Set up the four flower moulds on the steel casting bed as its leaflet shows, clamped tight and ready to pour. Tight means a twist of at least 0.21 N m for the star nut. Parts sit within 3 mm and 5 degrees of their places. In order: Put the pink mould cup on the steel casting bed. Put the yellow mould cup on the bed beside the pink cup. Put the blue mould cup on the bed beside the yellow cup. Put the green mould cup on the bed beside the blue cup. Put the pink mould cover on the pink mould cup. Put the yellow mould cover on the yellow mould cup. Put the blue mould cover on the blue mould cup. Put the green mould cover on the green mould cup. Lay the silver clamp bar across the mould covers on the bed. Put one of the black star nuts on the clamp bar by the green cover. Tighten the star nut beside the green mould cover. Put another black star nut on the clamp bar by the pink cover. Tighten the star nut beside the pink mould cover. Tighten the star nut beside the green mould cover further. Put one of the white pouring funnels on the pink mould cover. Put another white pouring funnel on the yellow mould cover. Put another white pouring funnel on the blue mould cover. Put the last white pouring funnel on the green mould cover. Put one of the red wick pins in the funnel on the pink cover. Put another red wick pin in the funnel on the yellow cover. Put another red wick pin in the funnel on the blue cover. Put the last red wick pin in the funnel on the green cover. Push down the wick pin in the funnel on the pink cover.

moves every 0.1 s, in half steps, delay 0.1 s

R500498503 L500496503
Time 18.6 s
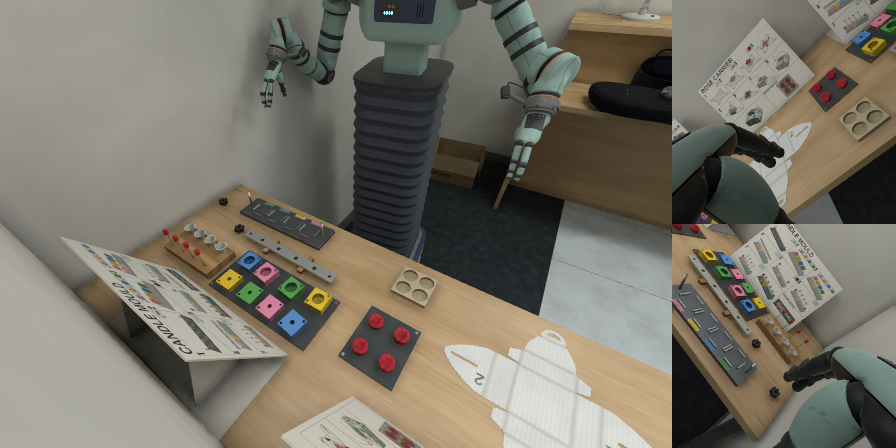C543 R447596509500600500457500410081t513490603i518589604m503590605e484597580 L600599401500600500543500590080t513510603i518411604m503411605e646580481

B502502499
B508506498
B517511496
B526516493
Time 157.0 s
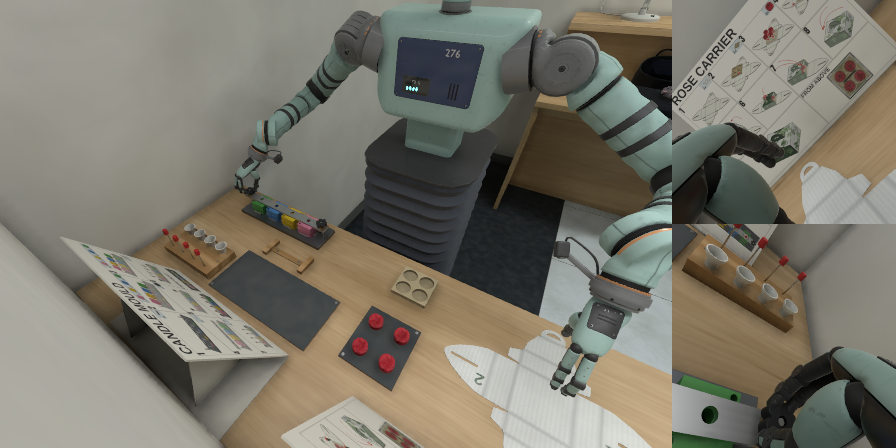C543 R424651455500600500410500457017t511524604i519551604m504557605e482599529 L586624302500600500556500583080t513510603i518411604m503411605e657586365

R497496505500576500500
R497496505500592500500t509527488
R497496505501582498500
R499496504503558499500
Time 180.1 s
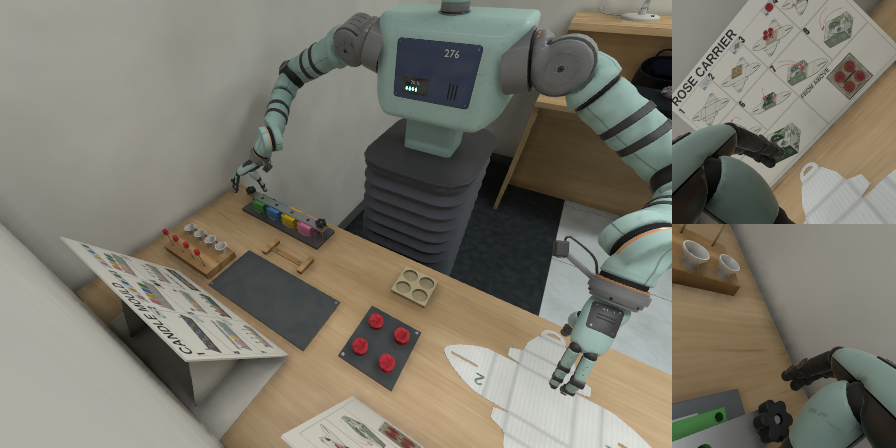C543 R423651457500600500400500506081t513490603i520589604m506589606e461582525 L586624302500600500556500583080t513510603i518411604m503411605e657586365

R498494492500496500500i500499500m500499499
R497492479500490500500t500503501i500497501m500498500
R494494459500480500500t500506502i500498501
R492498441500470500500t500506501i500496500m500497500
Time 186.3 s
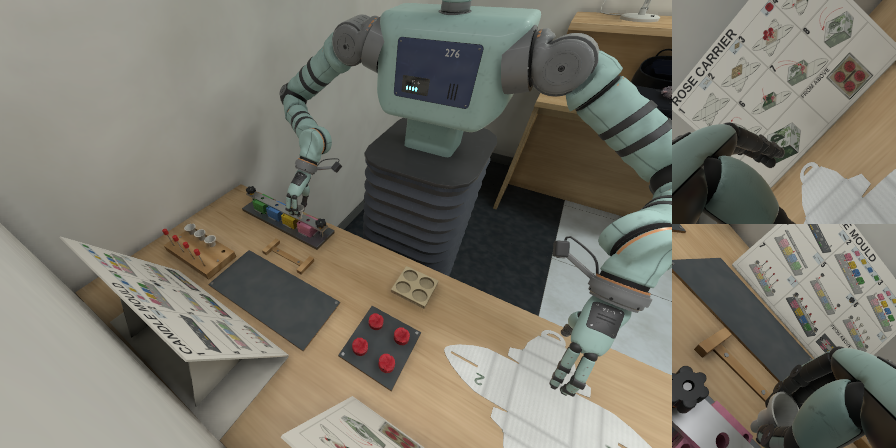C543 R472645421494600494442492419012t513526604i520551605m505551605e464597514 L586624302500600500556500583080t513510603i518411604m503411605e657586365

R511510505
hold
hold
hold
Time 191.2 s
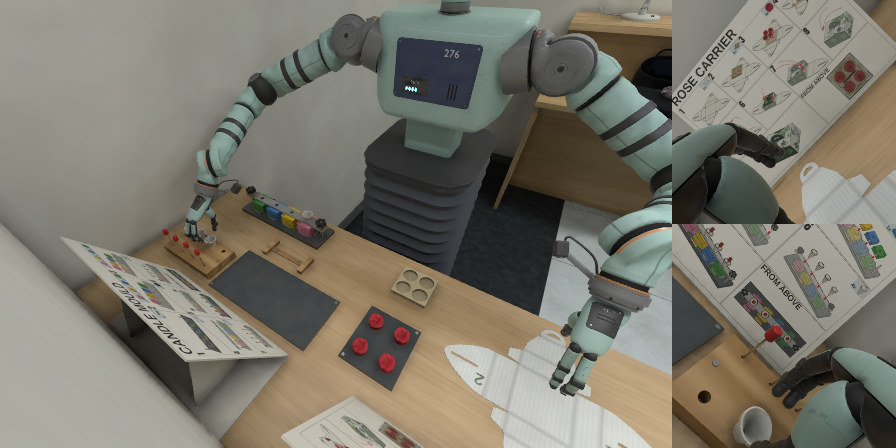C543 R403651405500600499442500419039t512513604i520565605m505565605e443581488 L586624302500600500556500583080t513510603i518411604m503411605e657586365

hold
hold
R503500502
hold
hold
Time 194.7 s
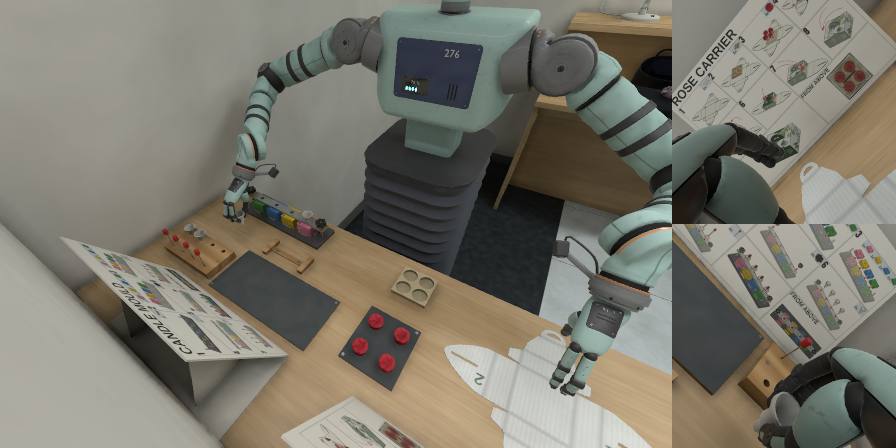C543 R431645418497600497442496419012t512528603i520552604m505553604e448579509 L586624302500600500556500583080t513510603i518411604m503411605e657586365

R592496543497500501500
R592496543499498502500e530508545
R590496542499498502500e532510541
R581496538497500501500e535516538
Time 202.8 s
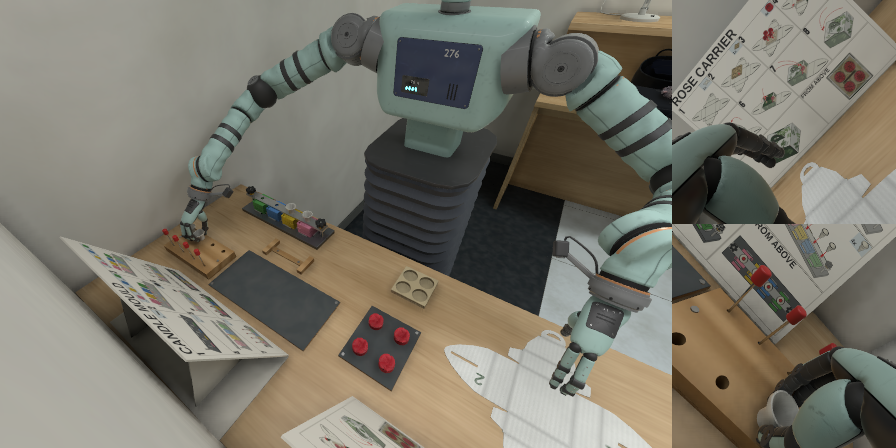C543 R393659412500600500442500418013t513528604i520553605m505552604e443581485 L586624302500600500556500583080t513510603i518411604m503411605e657586365

R502484501t501512496i499493498m500496498
R504470501t501509498i499494499m500498500
R513450506m500498499
R528436516
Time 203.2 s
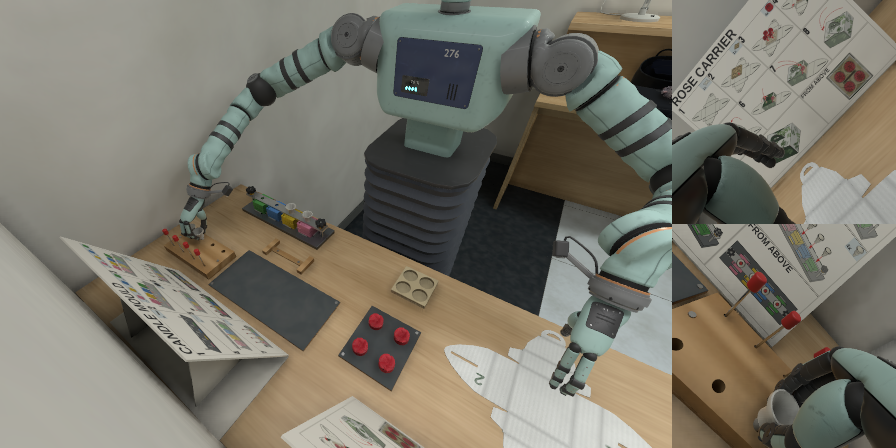C543 R394655412500600500442500418012t512528604i520553605m505552605e441577488 L585624302500600500556500583080t513510603i518411604m503411605e657586365

R555450533497500501500t502511497i499493498m500496499
R581472545496500502500t502513495i499492497m500495498
R593486551t502514495i499491497
R598492555497500501500
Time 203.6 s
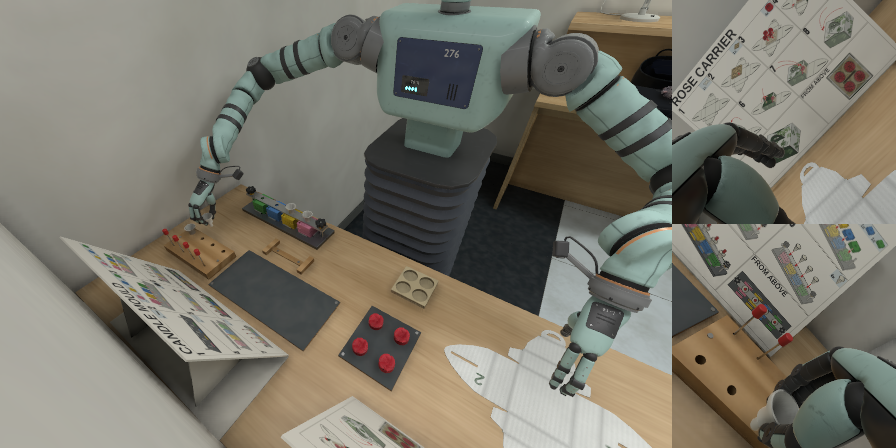C543 R407646419498600498442497419012t513528604i520553605m506552604e443571504 L586624302500600500556500583080t513510603i518411604m503411605e657586365

R598494555496500502500m499495498
R598494555
R597494553497500501500
R597496553496500502500
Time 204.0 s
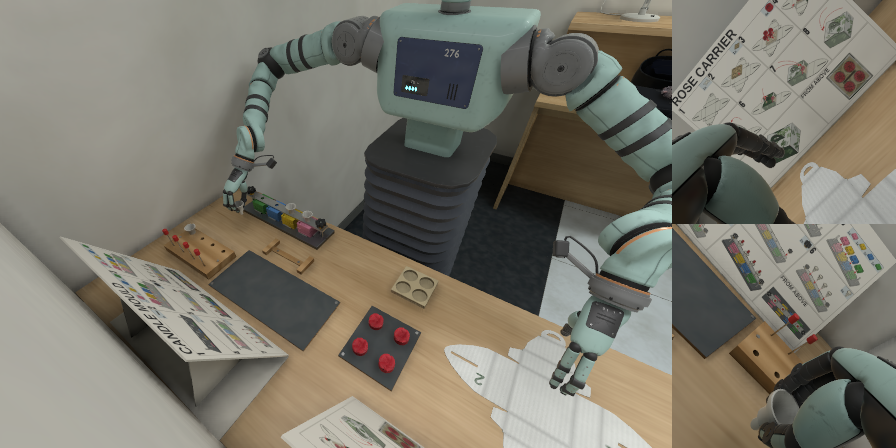C543 R428645430496600496442494419011t513529604i520553605m505552604e450569519 L586624302500600500556500583080t513510603i518411604m503411605e657586365

R590496549
R577496543499500502500
R550504529
R526512515
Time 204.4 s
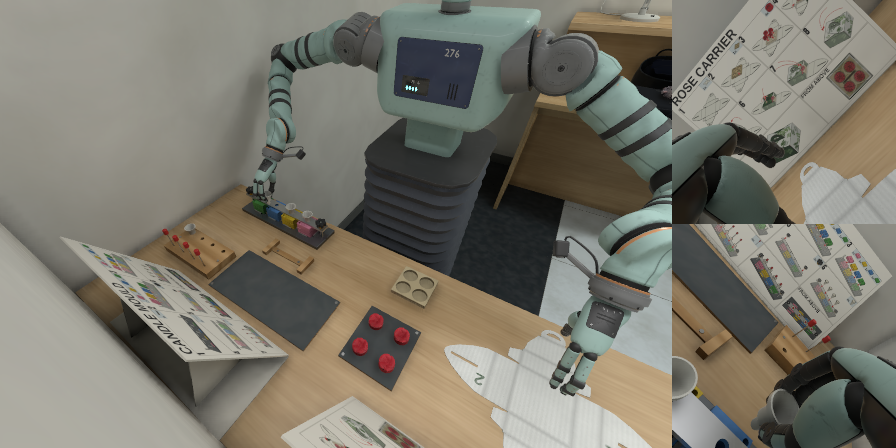C543 R445645440494600494442492419011t513529604i520553605m505551604e458571529 L586624302500600500556500583080t513510603i518411604m503411605e657586365

R511510505t502511497i498493498m500497499
Rt502509497i499494498m500498499
hold
hold
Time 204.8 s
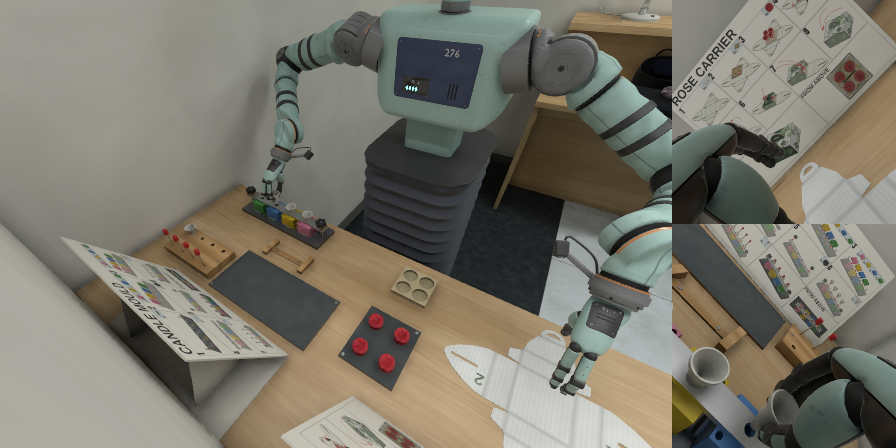C543 R447647441494600494442492419012t513528604i520553605m505552604e459572529 L586624302500600500556500583080t513510603i518411604m503411605e657586365

R499504504499500502500
R499512504
R499516504499500502500
R501516503
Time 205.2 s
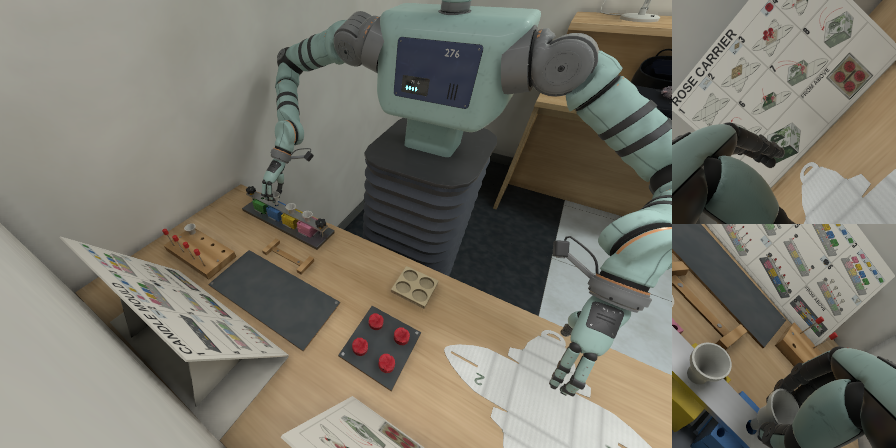C543 R447649441493600494442491419012t513528604i520553605m505552604e461575530 L586624302500600500556500583080t513510603i518411604m503411605e657586365

R502516501
R500514500
R500506500
hold
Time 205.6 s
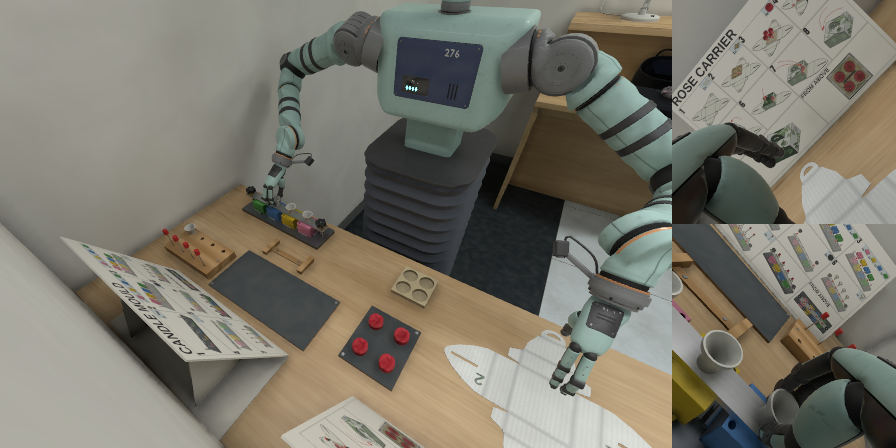C543 R447652441493600494442491419012t513528604i520553605m505552604e462577530 L586624302500600500556500583080t513510603i518411604m503411605e657586365

hold
Rt501504499i499497500m500499500
Rt500499500i500499500m500499500
Ri500501500m500501500
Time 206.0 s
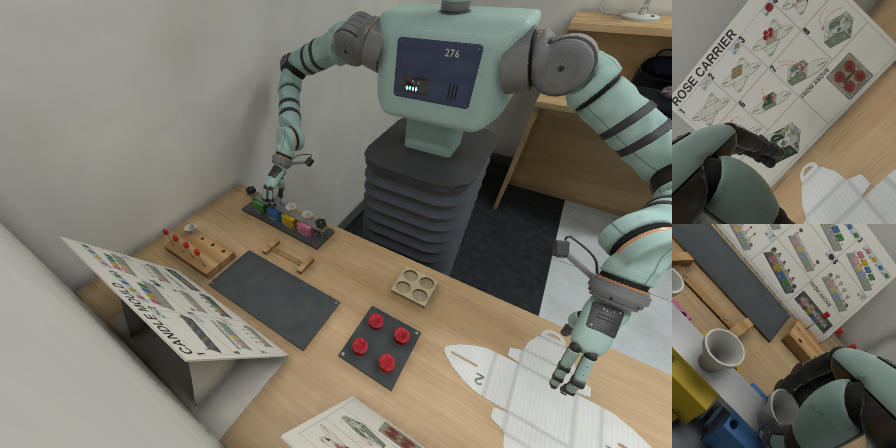C543 R447652441493600494442491419013t513527604i520554605m505552605e462577530 L586624302500600500556500583080t513510603i518411604m503411605e657586365

R502498501t500499500i500501500m500502500
Rt500499500i500503500m500503500
Rt500497500i500503500m500503500
Rt500490500i500509500m500509500
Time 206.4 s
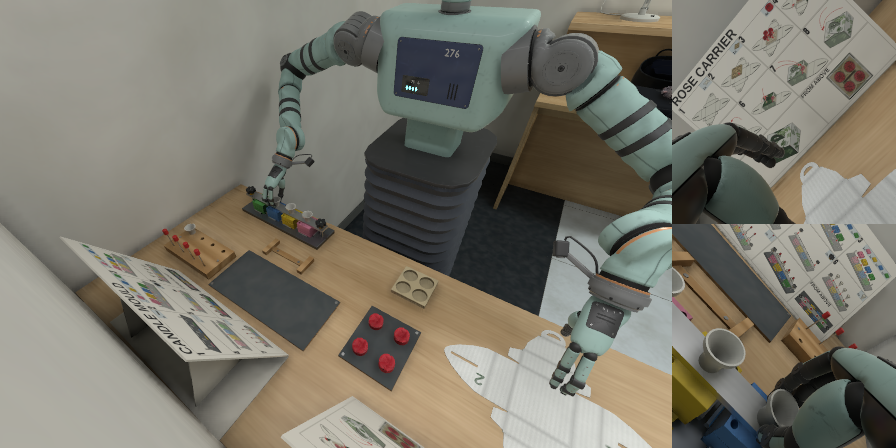C543 R447653441493600494442491419018t513525604i520556605m505555605e462577530 L586624302500600500556500583080t513510603i518411604m503411605e657586365

Rt500488500i500509500m500510500
hold
Rm500505500
hold
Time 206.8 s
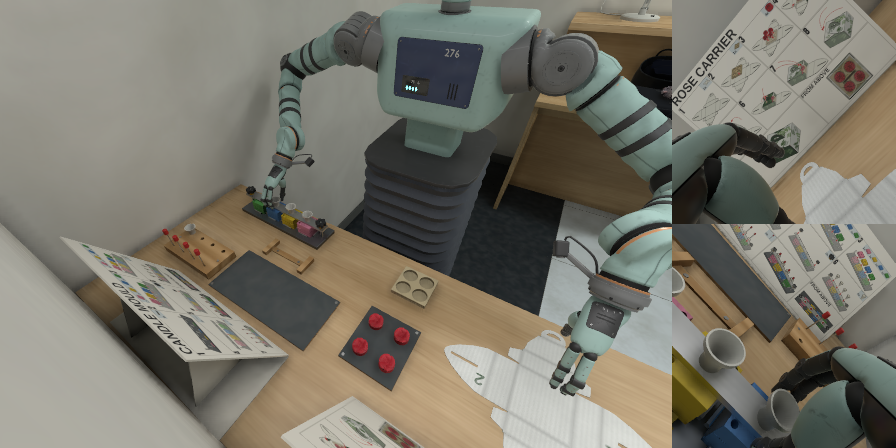C543 R447653441493600494442491419038t513514604i520565605m505565605e462577530 L586624302500600500556500583080t513510603i518411604m503411605e657586365

hold
R500490500
R500478500e488480499
R497460501
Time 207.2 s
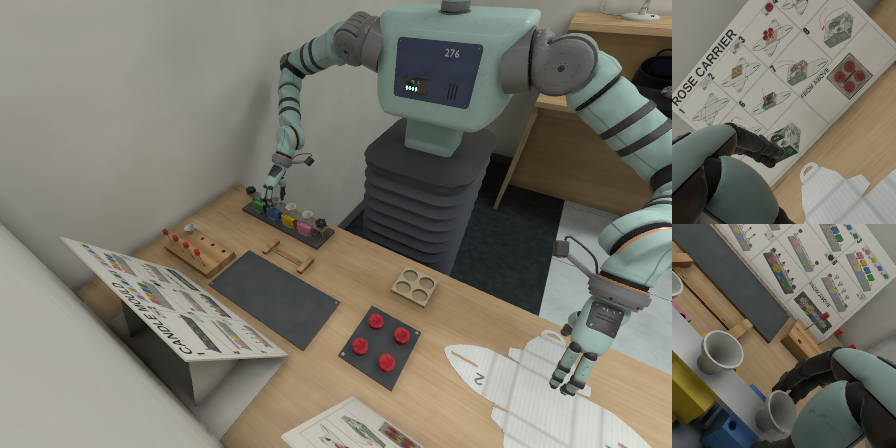C543 R447651441493600494442491419039t513514604i520565605m505566605e461575529 L586624302500600500556500583080t513510603i518411604m503411605e657586365

R493438500
R478440493501504498500
R452462482501508498500
R427486472501512498500
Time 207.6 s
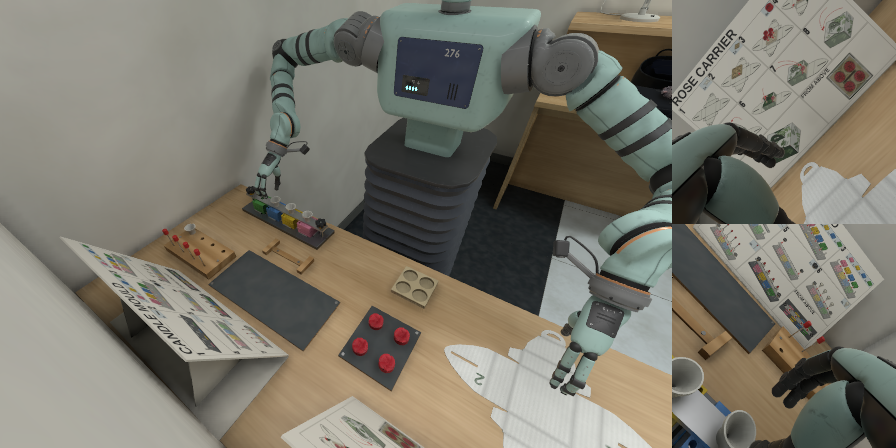C543 R441640439494600494440491421039t513514604i520565605m505566605e455566527 L586624302500600500556500583080t513510603i518411604m503411605e657586365

R410506468502514497500
R403516465502514497500
R403518465502516497500
R403518465501516498500
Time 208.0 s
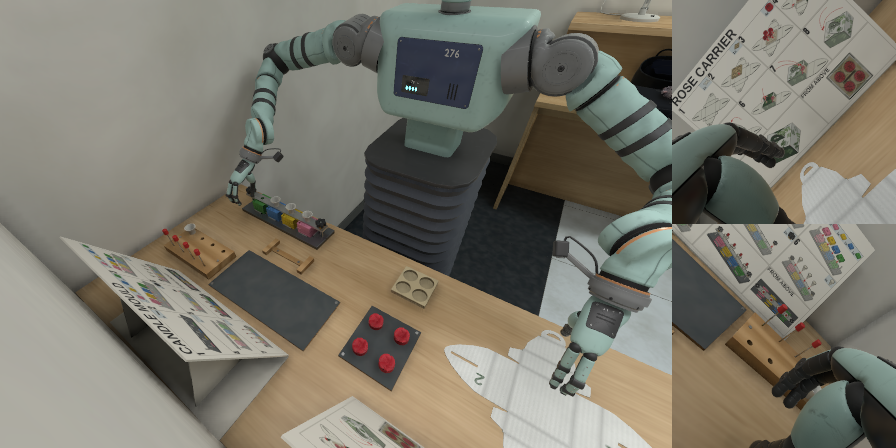C543 R421643432496600497431495428039t513514604i520565605m505566605e449570517 L585624302501600500556500583080t513510603i518411604m503411605e657586365

R404518467501516498500
R404516467501516498500
R404516467501516498500
R408518469501514498500
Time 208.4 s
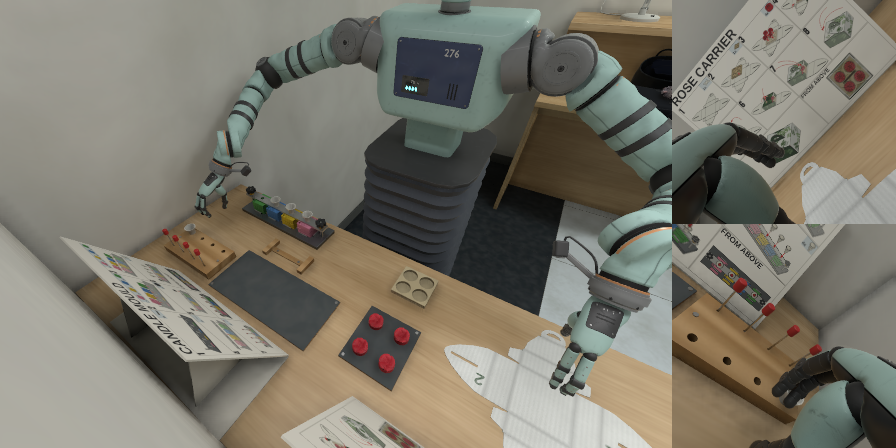C543 R399648424499600498423498437039t513514604i520565605m505566605e445576503 L585624302501600500556500583080t513510603i518411604m503411605e657586365

R415516472503514499500
R434512477503512499500
R457508485
R478504493502504501500
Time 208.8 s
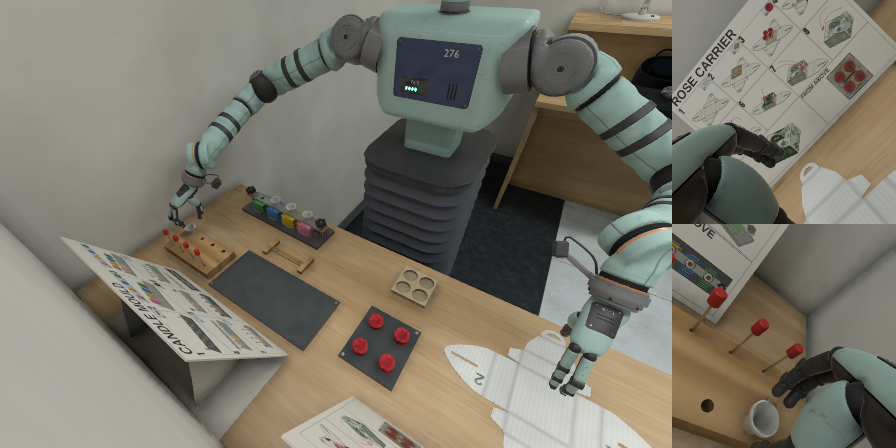C543 R384651419501600500418500443039t513514604i520565605m505566605e443580489 L585624302501600500556500583080t513510603i518411604m503411605e657586365

R494500498
R499498502499500502500
R501498503
hold
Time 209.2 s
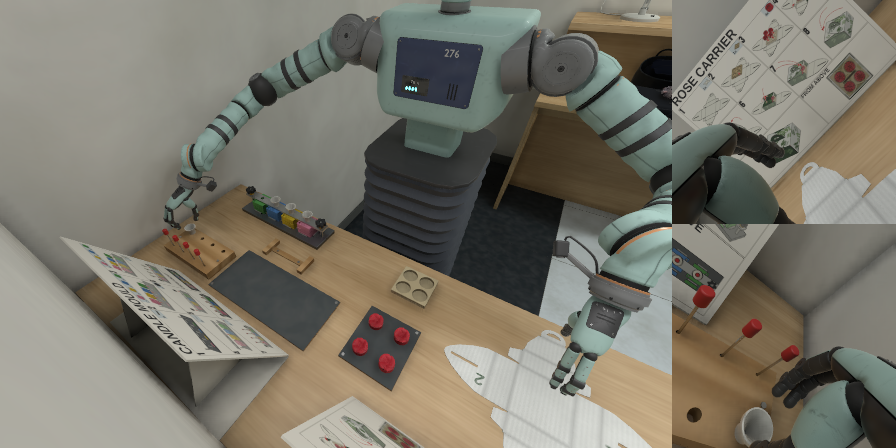C543 R383651418500600500418500443039t513514604i520565605m505566605e443581488 L586624302500600500556500583080t513510603i518411604m503411605e657586365

R502502501
R502508501
R502516501
R502526501
